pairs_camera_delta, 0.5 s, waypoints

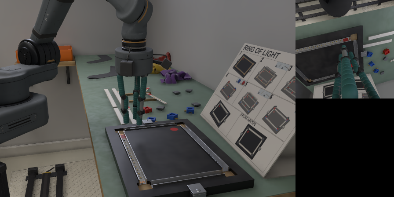R -40 55 827, -2 93 37, -73 -27 63, 29. Base. Camera 381, 0 -95 -30

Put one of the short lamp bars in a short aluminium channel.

position x=+51 y=-58 z=+181 rotation rx=-1.4 ry=-4.8 rz=-2.3 | base forward=+0 left=+0 turn_left=+0.0
